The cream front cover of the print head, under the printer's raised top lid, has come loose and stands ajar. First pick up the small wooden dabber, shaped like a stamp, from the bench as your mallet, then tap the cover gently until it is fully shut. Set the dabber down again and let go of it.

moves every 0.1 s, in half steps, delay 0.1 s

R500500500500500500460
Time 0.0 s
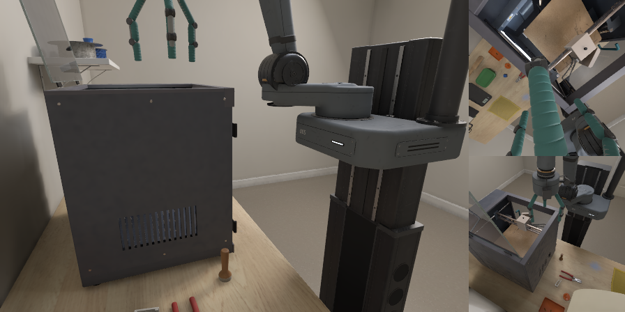C517 R468490413500600500465500594128e523427430

R507498492500500500460
R515498481500500500460
R531498460500500500460
R546498441500500500460
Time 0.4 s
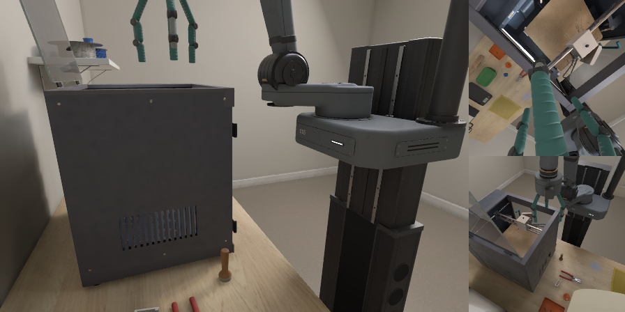C517 R472490409500600500466500594108e526426429

R557506428500500500460
R563518424500500500465
R563538430
R558558442
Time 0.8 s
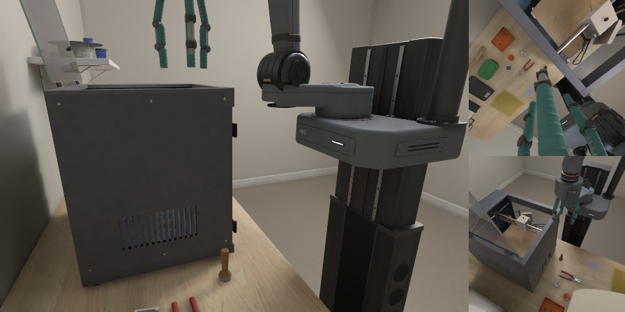C517 R485495393499600501466499594072e533425425

R549578459
R538590474
R529598488
R520602501
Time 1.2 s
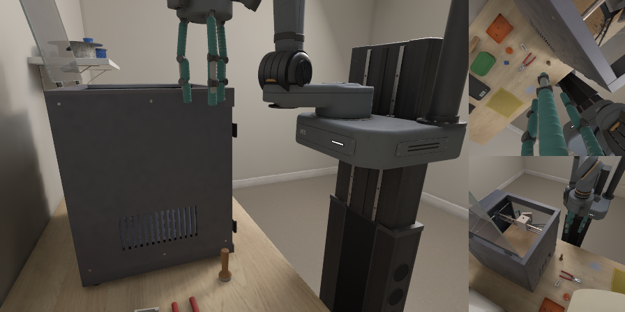C517 R493514386500600501466499594064e536425423

R516602507
R511602509
R511604511500498500500
R511604511e450510463
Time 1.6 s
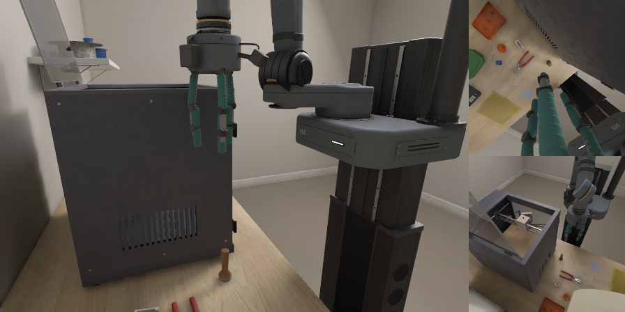C517 R497537388500600501465499594064e530426417

R511604511e438518462
R509604515e431528457
R509604517e429542451
R507604516e433556451
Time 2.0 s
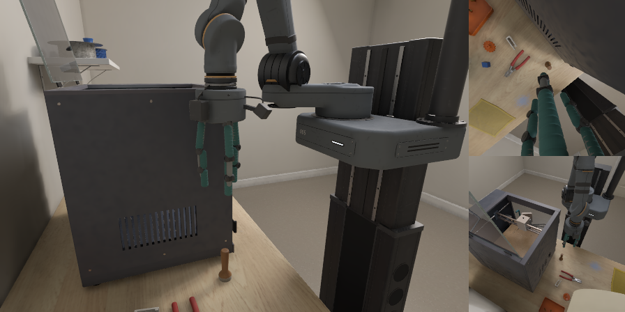C517 R499560390500600502465499594064e515432406

R505600518498500502500e445570460
R505596518e463582480
R507594518
R509592523
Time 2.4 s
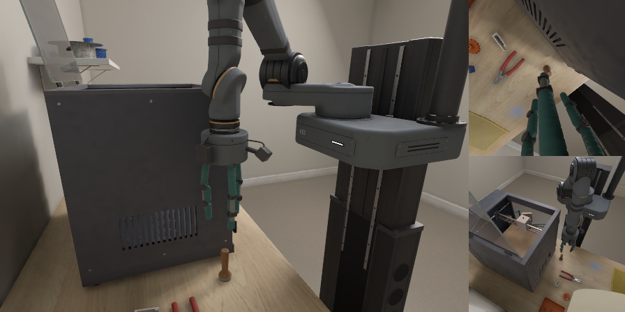C517 R500581394500600502465498594064e508450401

R505580520
R501558512
R500534506
hold
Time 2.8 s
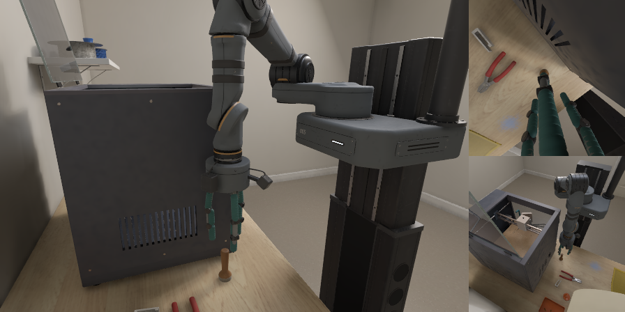C517 R501595397499600501465499594064e508463404

hold
hold
hold
R496514502500500500487
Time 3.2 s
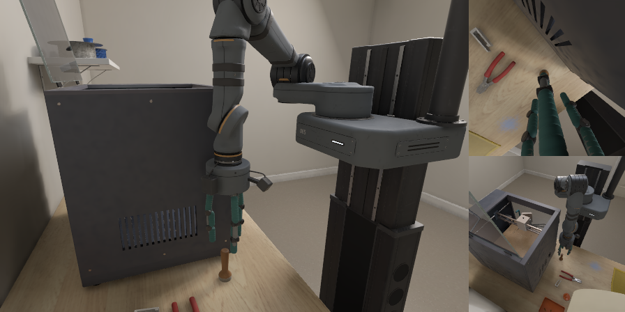C517 R501595397499600501465499594064e508463404

R494528502500500500482
R492540501
R492550499
R494554500
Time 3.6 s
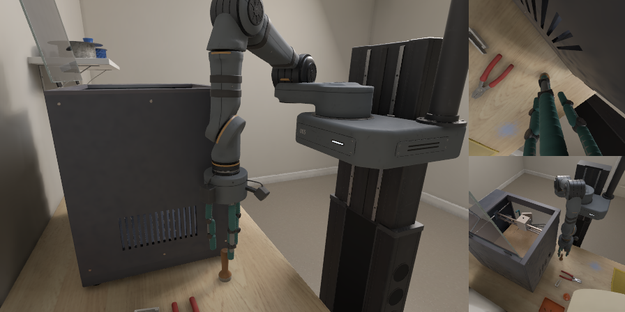C517 R500603397500600501465499594046e507472404

R498550500500502500500
R500540500
R500530500
R500516500
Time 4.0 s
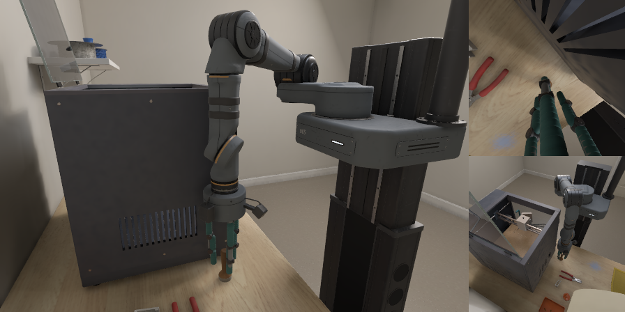C517 R499613397500600501465499594046e506481403

hold
hold
R500500500500500500460
R500500500500500500460
R500500500500500500460
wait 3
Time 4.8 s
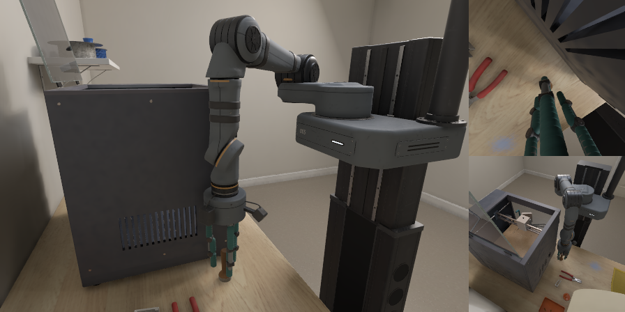C517 R499613397500600501465499594046e506481404

hold
R500500500500500500460
hold
hold
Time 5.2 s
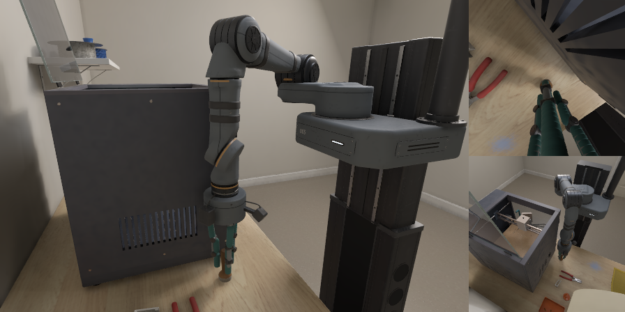C517 R499613397500600501465499594019e506481404

hold
hold
hold
hold
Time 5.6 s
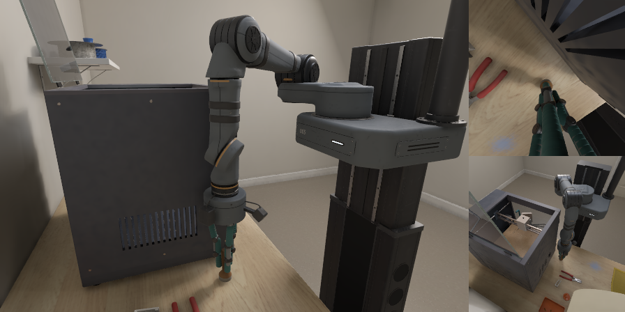C517 R499613397500600501465499594018e506481404

R500484496
R503464492
R503438486
R505416484
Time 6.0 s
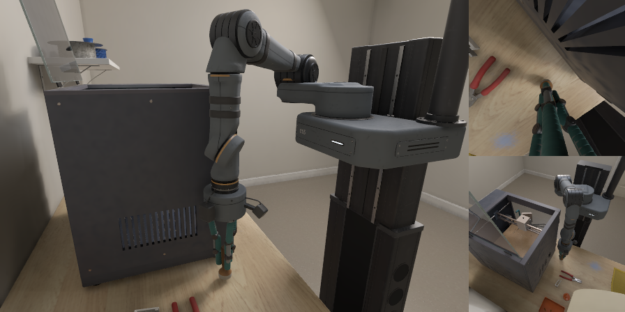C517 R500608396499600501466499594018e507474403

R507400482500498498500
R507396484500500498500
R505402486500506498500
R503410492502510500500
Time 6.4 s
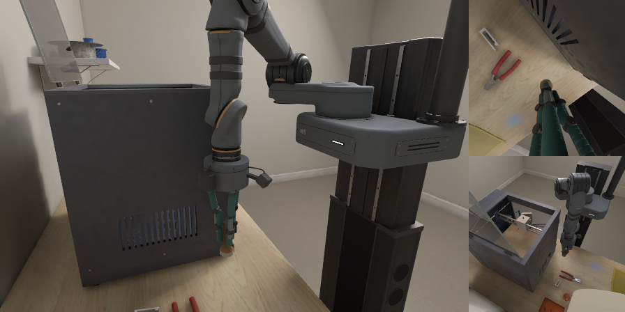C517 R501586393500600499466501594018e506451399

R502424496502510500500
R502440498502510500500e521448513
R504452496502510500500e536464532
R504456498500510498500e533470540
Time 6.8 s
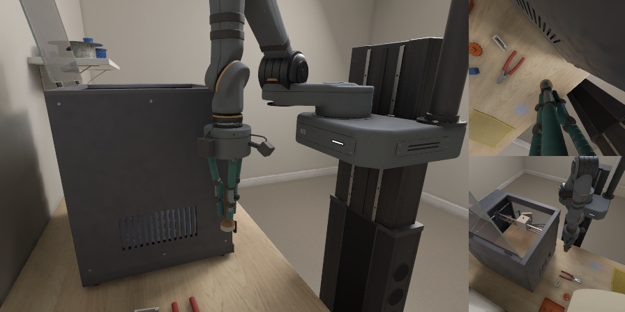C517 R501570391499600500473500596018e511438402

R504458502500510498500e529476542
R502444498500510500500e539470551
R502418498500516500500e553462574
R504398500500520498500e560464588
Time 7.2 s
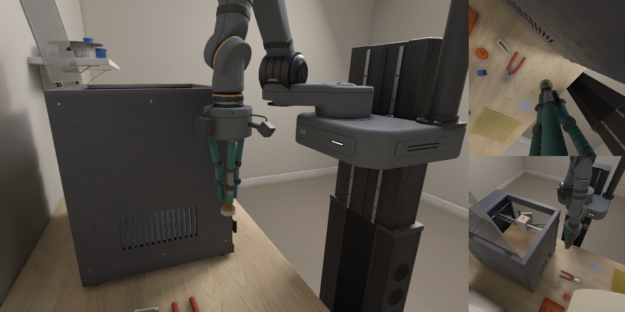C517 R502559392500600500481500598018e521431415

R504388502500520498500e557470582
R504390500500520500500e549478569
R502390498502520500500e542484557
R502392498502520498500e535492544
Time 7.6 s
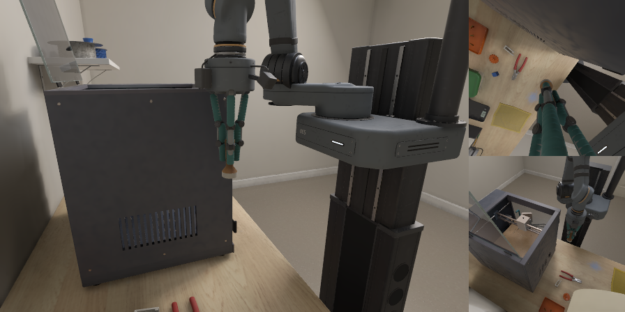C517 R503534392499600499497501600018e533426432

R504392498502522498500
R502392502502522498500
R500390506502522500500
R495392514502524500500
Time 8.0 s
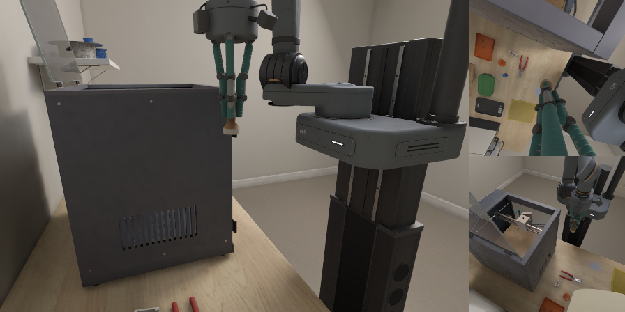C517 R504510392500600499513501599018e539425439

R490396527502528498500
R485408541502532498500
R478426555502536500500
R472446564502538500500
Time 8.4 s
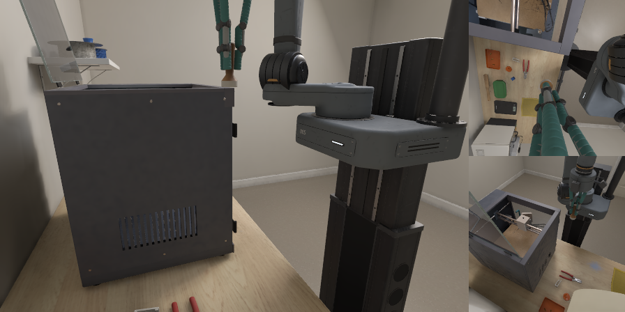C517 R502488399500600499534501594018e541425442

R467462574502540500500
R465478582504540500500
R462490588504538500500
R458500591502538500500
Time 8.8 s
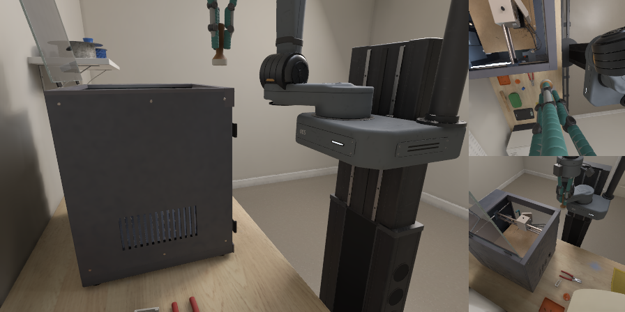C517 R496481415500600499560501580018e543425446

R457510597502538500500
R457514601502536500500
R457514603502538500500
R457514599502536502500e478502527
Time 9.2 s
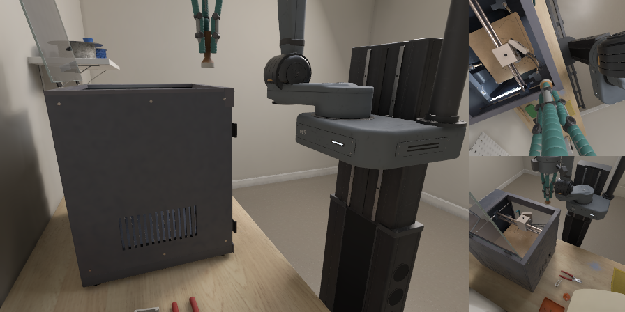C517 R487483437501600499580500560018e540425449

R460514594502534502500
R467512580502530502500
R474510556502522502500
R486506531502512500500
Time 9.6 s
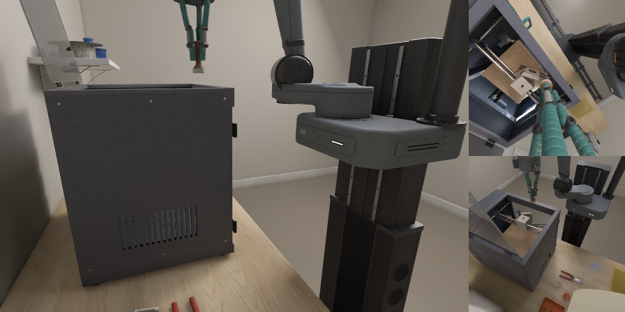C517 R479486456501600499592500538018e535426454

hold
hold
R500500498502500502500
hold
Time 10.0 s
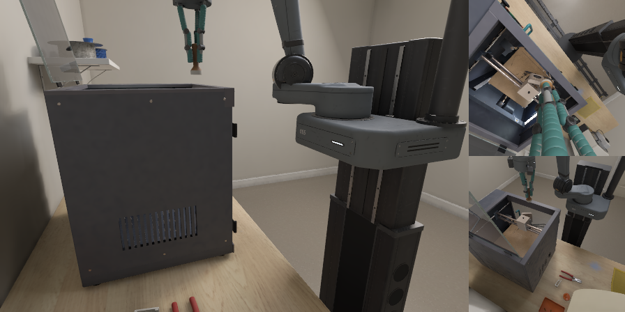C517 R478486458500600500594500535018e535426454

hold
R498504500500500496500
R494512502503500492500
R490522503505500486500
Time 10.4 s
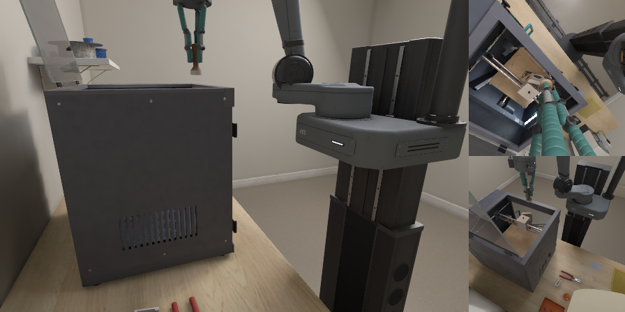C517 R478487458502600501594498535018e532427454

R488532505507500482500
R490544503505500486500
R494552502503500492500
R502556500
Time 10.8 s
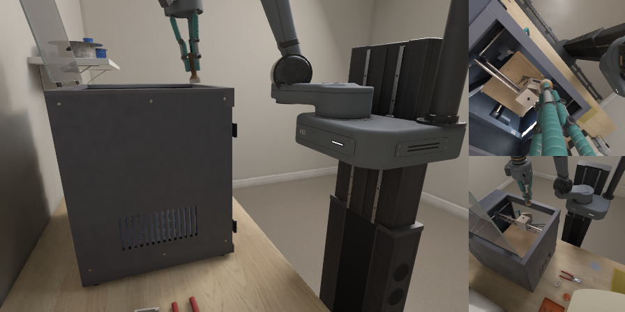C517 R475495459513599504593487535018e524429453

R502554500
R500542500
R498530496
R493514478
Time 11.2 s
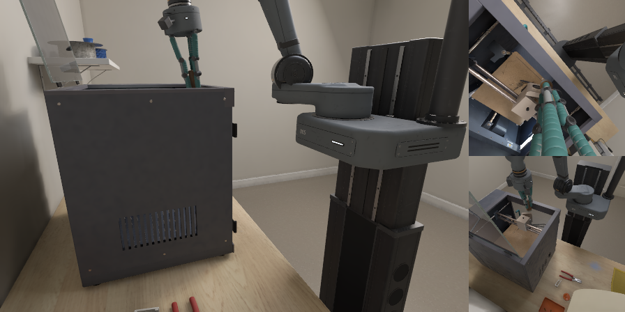C517 R476506459513599504593486535018e524429454

R489504459
R481500453
R485500459
R531500492
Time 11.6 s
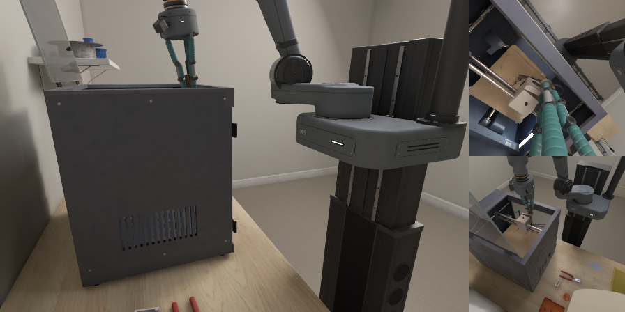C517 R473507451513599505593486535018e521429450

R563498516
R490496497
R387498456
R412508464
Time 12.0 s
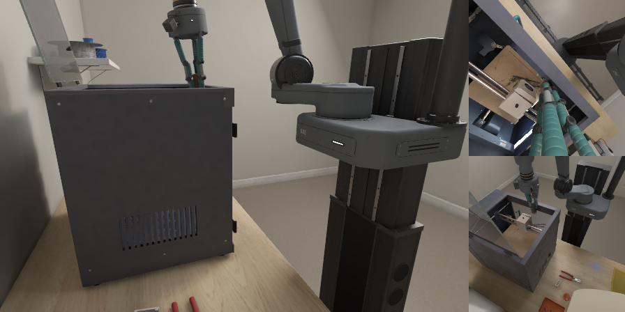C517 R474506450512599503593488534018e516430448

R524508508e543490517
R582496533e586476534
R562488528e547488519
R512498505e506498504
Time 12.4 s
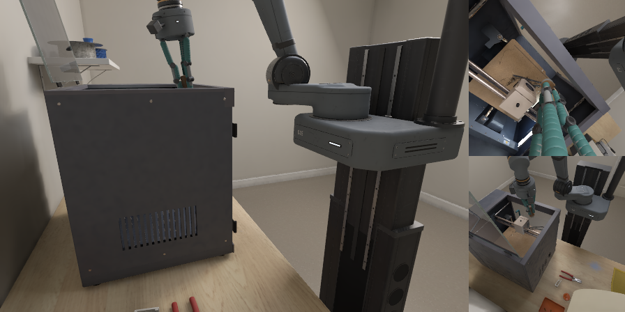C517 R477506451512599504593488535017e526428451

hold
hold
R506486502500500502500
R510468507498500506500
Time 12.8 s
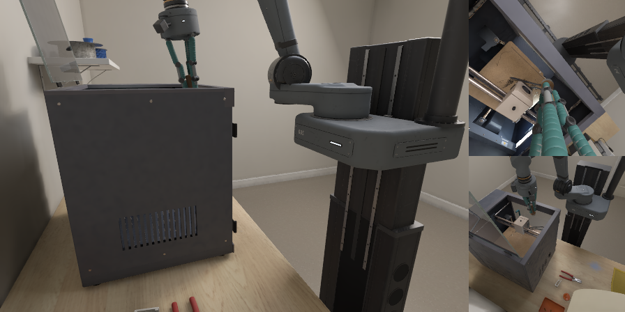C517 R476507450514599505593486535017e525428451

R504446502495500510500
R500424498495500514500
R509418487495494514500
R518426469495488510500
